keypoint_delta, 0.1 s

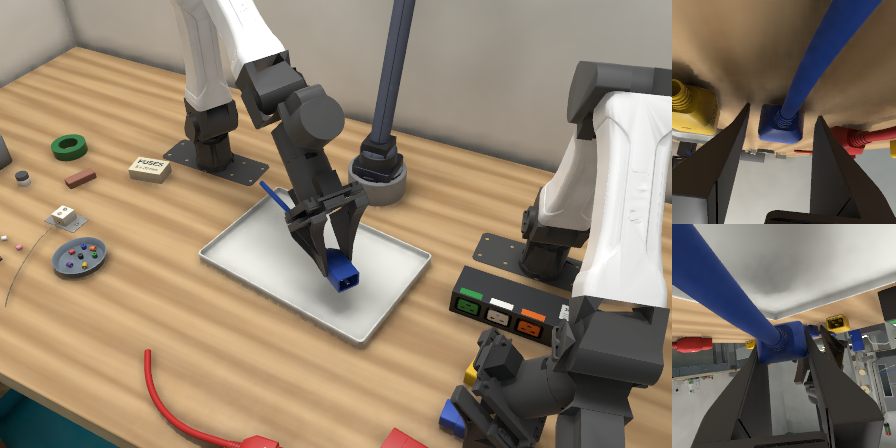R -5 602 586, 37 67 -64, 86 0 51, 34. L 166 652 366, -58 75 31, -49 -2 -87, 55. Camera 666, 0 67 74, 100 1 0

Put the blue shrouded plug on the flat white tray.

R503519504507505508490504497 L503489497500500501499499501
